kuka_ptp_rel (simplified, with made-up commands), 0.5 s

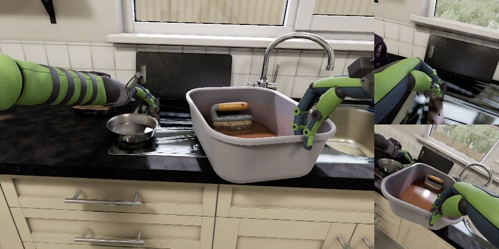R joints 14 12 -22 102 49 38 -83, 590 -501 122, 15 17 -97, 97 18 18, 7, tips 15 27 147, 24 48 145, 6 50 144. L joints -27 82 -25 36 -62 8 120, 974 -129 38, 49 -57 -66, -86 -44 -26, 0, tips 15 -33 146, 24 -47 144, 7 -48 143. Torso joints 428. Camera 164 -273 335, 91 2 -42, 3 -100 3

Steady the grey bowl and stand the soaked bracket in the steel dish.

R: GRIP(0.0)
L: PTP_REL {A1 -1.15, A2 -4.60, A3 1.72, A4 3.98, A5 0.40, A6 0.78, A7 -2.46}
